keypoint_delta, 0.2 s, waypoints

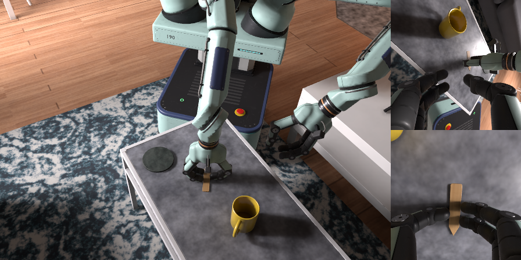R 52 977 681, 0 100 0, -100 0 10, 17, tips 0 -23 158, 15 17 160, -15 17 160. L 259 809 678, -57 82 -5, -82 -57 12, 30, tips 0 27 176, 15 -26 178, -15 -25 178. Camera 1378, 1 74 67, 100 -2 0

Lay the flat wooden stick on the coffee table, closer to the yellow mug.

R498477501504500500495500501t500498500i500502500m500502500 L449513504496495511494497509t500500501i500500500m500500500
